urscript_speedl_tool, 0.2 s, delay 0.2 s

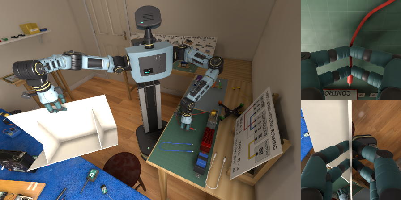R -456 409 494, -5 99 16, -28 -17 94, 0, tips 19 -6 130, 19 6 130, -19 6 130, -19 -6 130. L 194 790 654, 5 100 -3, 47 0 88, 0, tips 19 5 110, 19 -7 110, -19 -6 110, -19 7 110. Base. Camera 800, -5 62 78, 100 8 0

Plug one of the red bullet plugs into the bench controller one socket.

speedl(in_tool([0.000, 0.000, 0.000, 0.00, 0.00, 0.00]), a=5) # right
rq_move(255) # right
set_thumb([0.000, 0.000, 0.000]) # right
set_index([0.000, 0.000, 0.000]) # right
set_middle([0.000, 0.000, 0.000]) # right
set_ring([0.000, 0.000, 0.000]) # right
speedl(in_tool([0.000, 0.000, 0.000, 0.00, 0.00, 0.00]), a=5) # left
rq_move(255) # left
set_thumb([0.000, 0.000, 0.000]) # left
set_index([0.000, 0.000, 0.000]) # left
set_middle([0.000, 0.000, 0.000]) # left
set_ring([0.000, 0.000, 0.000]) # left
set_base([0.000, 0.000, 0.00])
